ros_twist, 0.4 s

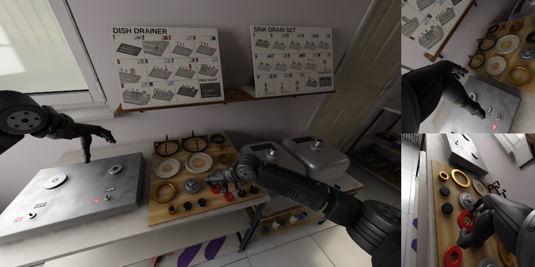R 476 37 868, 0 0 -100, 26 97 0, 26, tips 14 13 91, 13 66 92, 5 37 53, -8 36 47, -18 35 43. L 387 417 1086, 0 0 -100, -100 0 0, 81, tips 13 10 103, 18 -89 104, 3 -90 105, -11 -90 102, -24 -88 86. Base. Camera 139 22 1376, 80 19 -56, 23 -97 0

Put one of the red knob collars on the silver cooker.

right_twist: {linear: {x: 0.009, y: 0.024, z: 0.022}, angular: {x: 0.02, y: 0.00, z: 0.27}}
right_gripper: {position: 0.011}
right_thumb: {thumb_x: 0.000, thumb_y: 0.000, thumb_z: 0.000}
right_index: {index_x: 0.000, index_y: 0.000, index_z: 0.000}
right_middle: {middle_x: 0.000, middle_y: 0.000, middle_z: 0.000}
right_ring: {ring_x: 0.000, ring_y: 0.000, ring_z: 0.000}
right_little: {little_x: 0.000, little_y: 0.000, little_z: 0.000}
left_twist: {linear: {x: 0.000, y: 0.000, z: 0.000}, angular: {x: 0.00, y: 0.00, z: 0.00}}
left_gripper: {position: 0.081}
left_thumb: {thumb_x: 0.000, thumb_y: 0.000, thumb_z: 0.000}
left_index: {index_x: 0.000, index_y: 0.000, index_z: 0.000}
left_middle: {middle_x: 0.000, middle_y: 0.000, middle_z: 0.000}
left_ring: {ring_x: 0.000, ring_y: 0.000, ring_z: 0.000}
left_little: {little_x: 0.000, little_y: 0.000, little_z: 0.000}
cmd_vel: {linear: {x: 0.000, y: 0.000}, angular: {z: 0.000}}
